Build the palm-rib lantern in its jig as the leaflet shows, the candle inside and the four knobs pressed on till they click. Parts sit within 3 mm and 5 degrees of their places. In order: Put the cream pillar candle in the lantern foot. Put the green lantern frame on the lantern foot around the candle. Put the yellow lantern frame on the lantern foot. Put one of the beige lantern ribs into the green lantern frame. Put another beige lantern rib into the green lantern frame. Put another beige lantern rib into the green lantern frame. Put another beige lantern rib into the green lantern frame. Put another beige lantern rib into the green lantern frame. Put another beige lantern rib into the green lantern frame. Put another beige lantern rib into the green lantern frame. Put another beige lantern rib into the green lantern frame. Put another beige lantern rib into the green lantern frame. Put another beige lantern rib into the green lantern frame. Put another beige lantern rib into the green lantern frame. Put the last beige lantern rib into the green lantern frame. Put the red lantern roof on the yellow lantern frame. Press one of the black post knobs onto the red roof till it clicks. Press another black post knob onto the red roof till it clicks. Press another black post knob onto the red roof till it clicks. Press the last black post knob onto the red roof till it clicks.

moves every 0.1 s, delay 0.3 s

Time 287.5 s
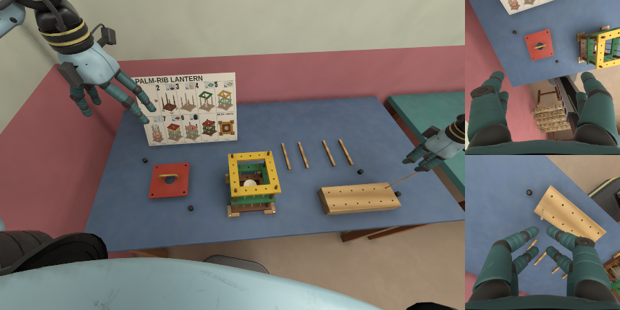C557 R643624329500600500424500435011t519486631i519514631m481514631r481486631e619545260 L436568328500600500599500484112t519566631i519434631m481434631r481566631e381540281

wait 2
R503508495
R506517492
R506523492
R503522494
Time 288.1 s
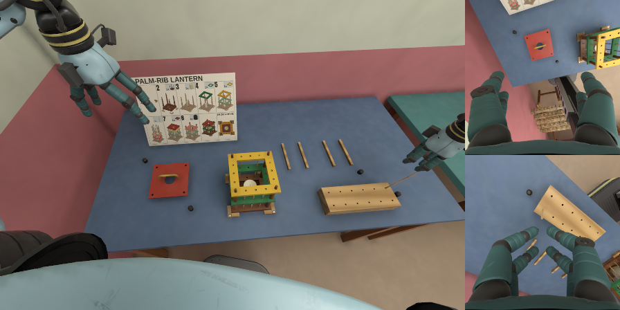C557 R643623329500600500424500435011t519486631i519514631m481514631r481486631e619545260 L436569328500600500599500484112t519566631i519434631m481434631r481566631e381540281

R500517497
R500511498
R499505499
hold
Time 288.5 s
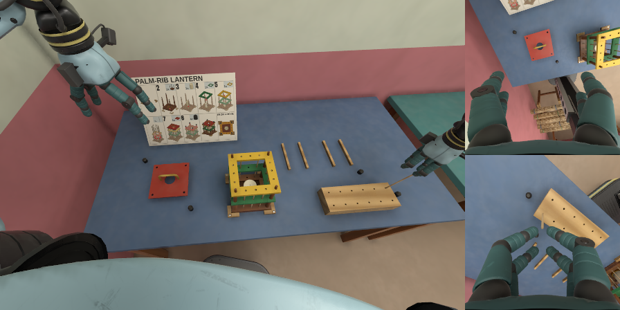C557 R644630327500600500424500435011t519486631i519514631m481514631r481486631e619548260 L436568328500600500599500484112t519566631i519434631m481434631r481566631e381540281

hold
hold
Rt500504500i500495500m500495500r500505500
hold
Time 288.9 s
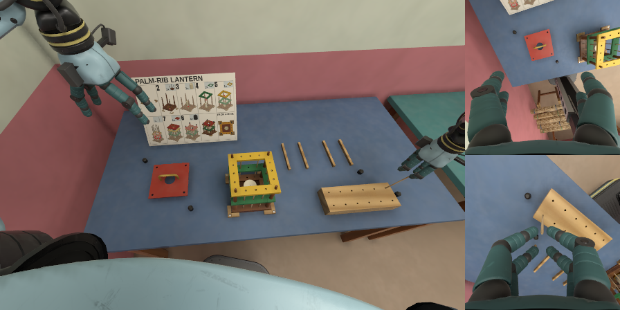C557 R644633327500600500424500435011t519486631i519514631m481514631r481486631e618549260 L436569328500600500599500484112t519566631i519434631m481434631r481566631e381540281

Rt500504500m500495500r500505500
Rt500504500i500495500m500495500r500505500
Rt500504500i500495500m500495500r500505500
Rt500499500i500499500m500497500r500503500
Rt500501499i500498498m500499499r500501499
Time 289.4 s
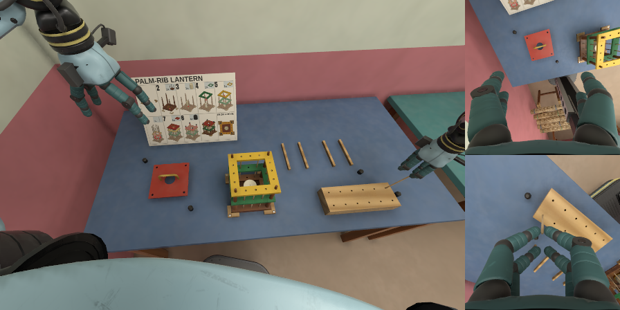C557 R644633327500600500424500435004t519490631i519510631m481509631r481490631e618549260 L436569328500600500599500484112t519566631i519434631m481434631r481566631e381540281

R498500501
R496500502t500504499i500496498m500497498r500503498
R496499502i500496499m500497499r500503499
R497499501
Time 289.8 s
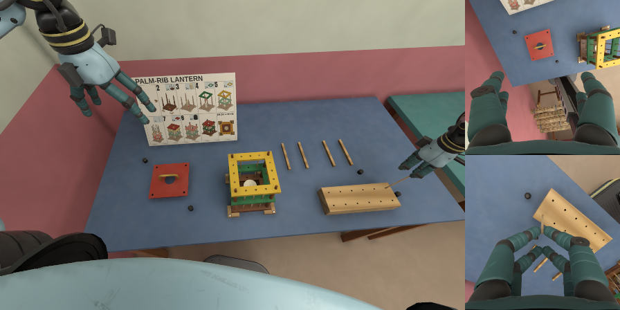C557 R644633327500600500424500435002t519490631i519509631m481507631r481493631e619549261 L436569328500600500599500484112t519566631i519434631m481434631r481566631e381540281

hold
Rt500502499
hold
hold
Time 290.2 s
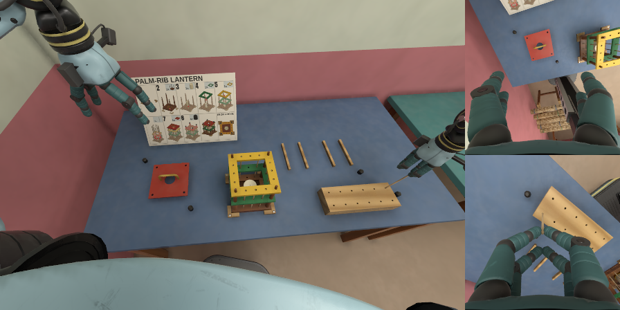C557 R643633328500600500424500435001t519492631i519509631m481507631r481493631e618549261 L436569328500600500599500484112t519566631i519434631m481434631r481566631e381540281

R499494499
R499487499
R499477499
R498469499
R491461500
R481456501
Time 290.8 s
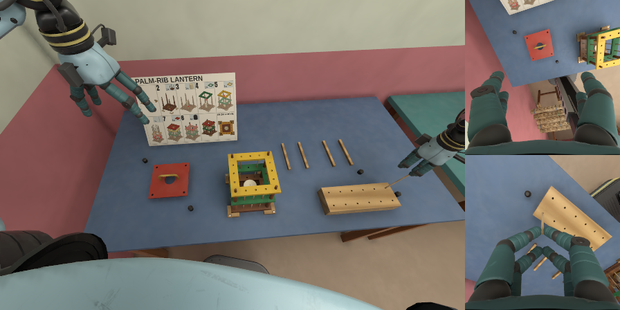C557 R643631328500600500424500435001t519491631i519509631m481507631r481493631e618548261 L436569328500600500599500484112t519566631i519434631m481434631r481566631e381540281

R465458503
R451463504
R440470505e499483499
R435474506
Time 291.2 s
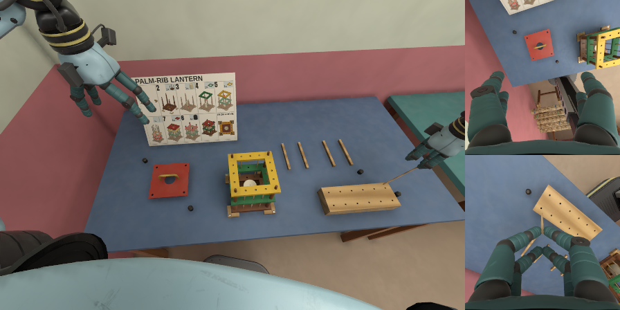C557 R640618329500600501424501435001t519491631i519509631m481507631r481493631e620544257 L436569328500600500599500484112t519566631i519434631m481434631r481566631e381540281

R432476506
R432477506
R431477505
R431477506
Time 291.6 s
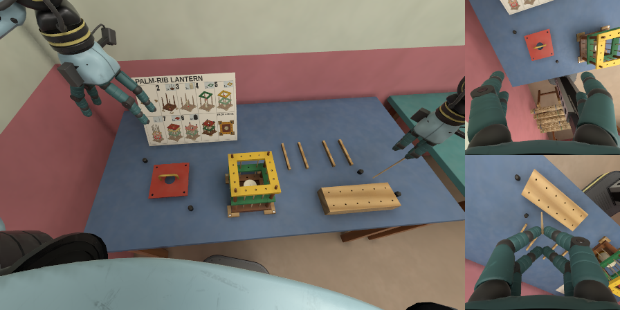C557 R621608331501600501424501435001t519491631i519509631m481507631r481493631e621538255 L436568328500600500599500484112t519566631i519434631m481434631r481566631e381540281

R431477506
R432477506e483484524
R432478506e480483526
R432477506e477482527
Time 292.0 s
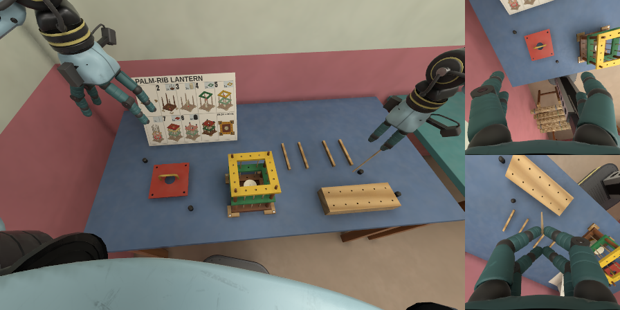C557 R599601333501600500424501435001t519491631i519509631m481507631r481493631e618534258 L436568328500600500599500484112t519566631i519434631m481434631r481566631e381540281

R431477506
R431477505
R432477505
R432477506
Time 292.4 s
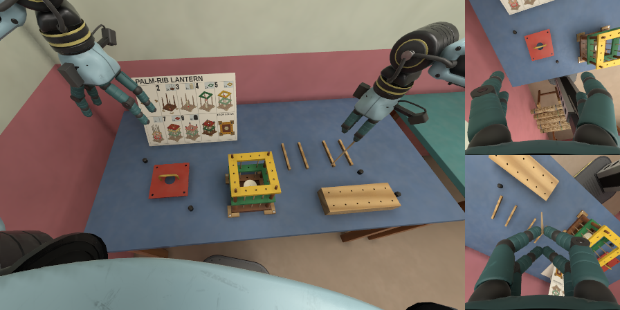C557 R577594335501600500424501435001t519491631i519509631m481507631r481493631e613529266 L436569328500600500599500484112t519566631i519434631m481434631r481566631e381540281

R433477506
R433478506
R433481506e455488525
R432484505
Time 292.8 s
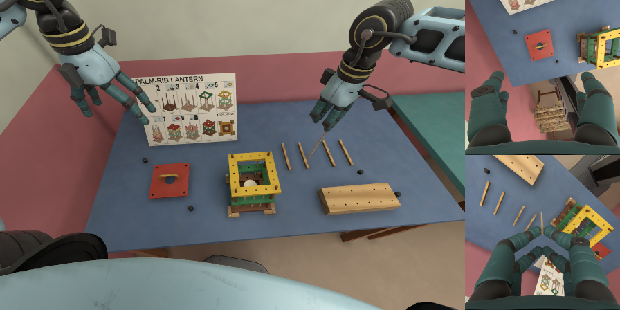C557 R555586337501600500424501435001t519491631i519509631m481507631r481493631e603524275 L436569328500600500599500484112t519566631i519434631m481434631r481566631e382540281

R432492505
R434500505
R444506504
R458509503
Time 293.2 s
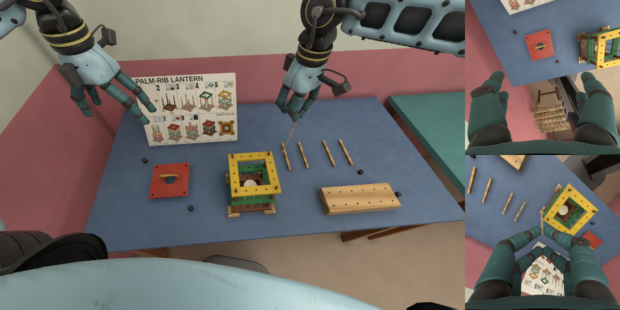C557 R533580339501600500424500435001t519491631i519509631m481507631r481493631e588520284 L436569328500600500599500484112t519566631i519434631m481434631r481566631e382540281

R475507502
hold
hold
hold
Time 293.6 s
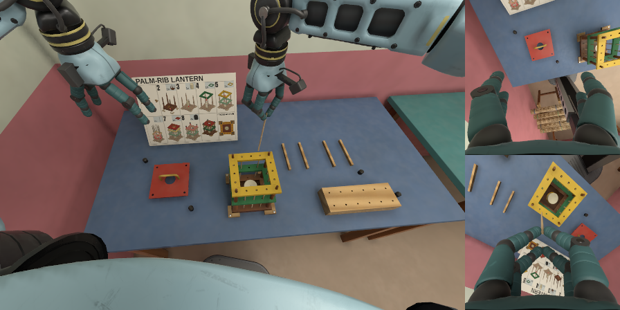C557 R515581341501600499424500435001t519491631i519509631m481507631r481493631e573520290 L436569328500600500599500484112t519566631i519434631m481434631r481566631e382540281

hold
hold
hold
hold
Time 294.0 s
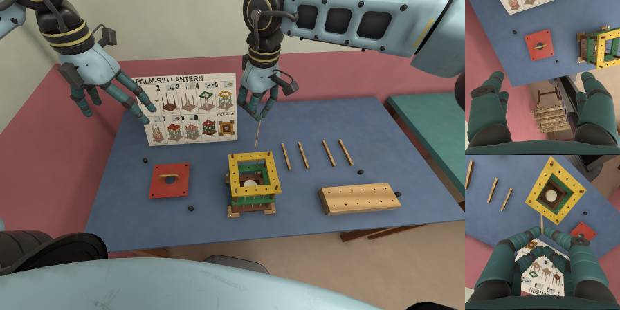C557 R513582341500600500424500435001t519491631i519509631m481507631r481493631e571521291 L436569328500600500599500484112t519566631i519434631m481434631r481566631e382540281

R503500498
hold
hold
hold
hold
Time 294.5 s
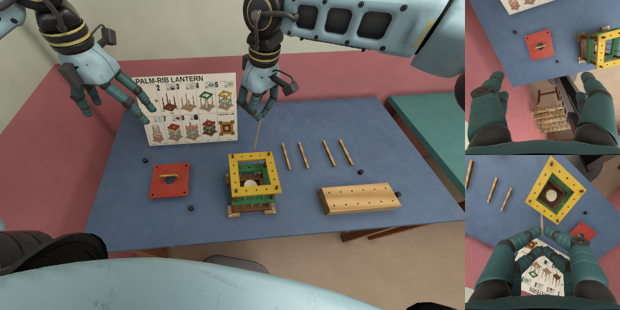C557 R513582341500600500424500435001t519491631i519509631m481507631r481493631e571521291 L436569328500600500599500484112t519566631i519434631m481434631r481566631e382540281

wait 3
R501504499499500500500
R501508499498500501500
R501512499497500501500
R500512500497500501500
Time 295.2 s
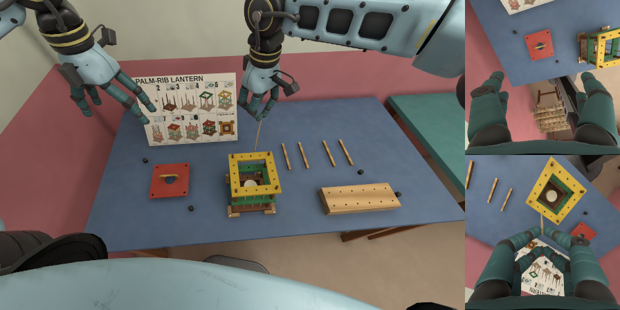C557 R514582341500600500424500435001t519491631i519509631m481507631r481493631e571521291 L436569328500600500599500484112t519566631i519434631m481434631r481566631e382540281

hold
R500504499
R501501498
hold
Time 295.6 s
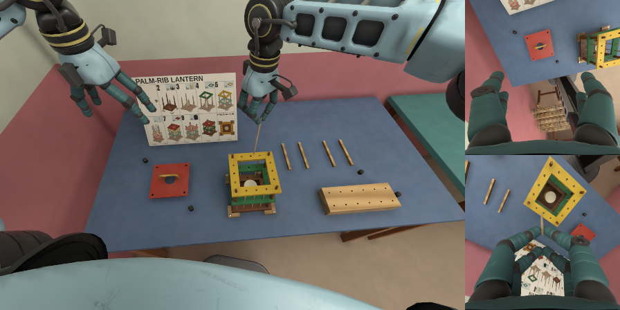C557 R513586342499600497424497435001t519491631i519509631m481507631r481493631e571523292 L436569328500600500599500484112t519566631i519434631m481434631r481566631e382540281

hold
hold
hold
hold
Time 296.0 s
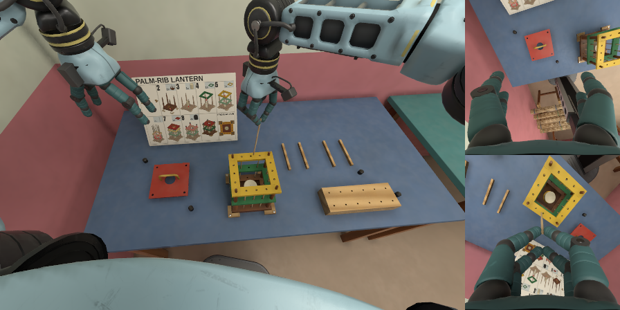C557 R513587342499600496424497435001t519491631i519509631m481507631r481493631e570524292 L436569328500600500599500484112t519566631i519434631m481434631r481566631e382540281

hold
R498500498
R496500498
R495501498
R495502499
R497506499
R499511499
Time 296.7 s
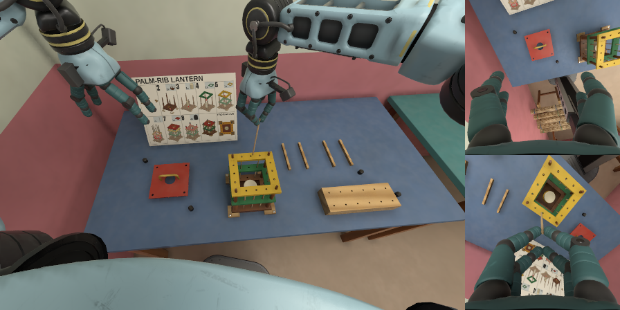C557 R512587342499600496424497435001t519491631i519509631m481507631r481493631e570524292 L436569328500600500599500484112t519566631i519434631m481434631r481566631e382540281

R501523498
R501536498
R501543498
R501543498
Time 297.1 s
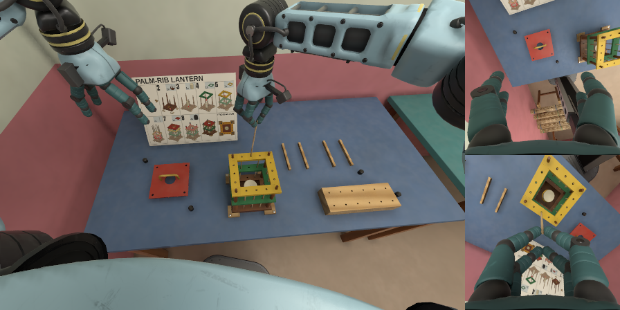C557 R511589342499600496424497435001t519491631i519509631m481507631r481493631e569525293 L436569328500600500599500484112t519566631i519434631m481434631r481566631e382540281

R501535498
R501526498
R501518499
R501513498
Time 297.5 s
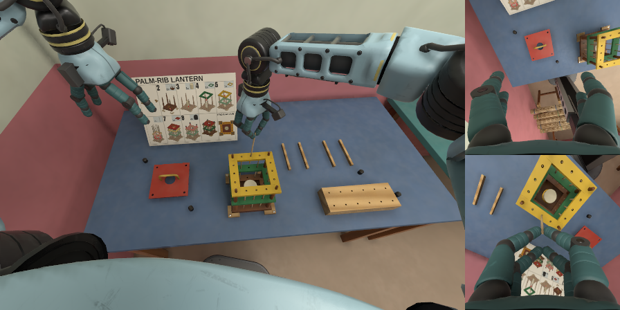C557 R511603341499600496424497435001t519491631i519509631m481507631r481493631e568530294 L436569328500600500599500484112t519566631i519434631m481434631r481566631e382540281

R501509499
R501505499
hold
hold
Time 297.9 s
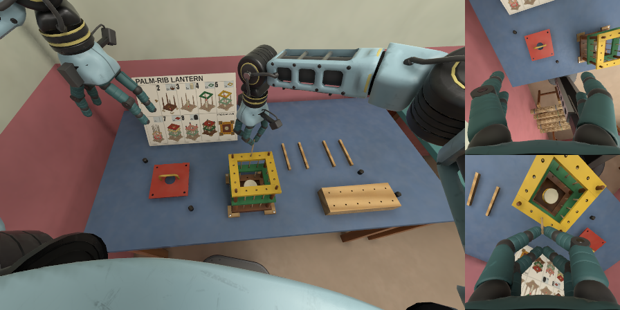C557 R511609341499600496424497435001t519491631i519509631m481507631r481493631e568534295 L436569328500600500599500484112t519566631i519434631m481434631r481566631e382540281

R501500498
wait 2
R501511499
R501523499
R500536499
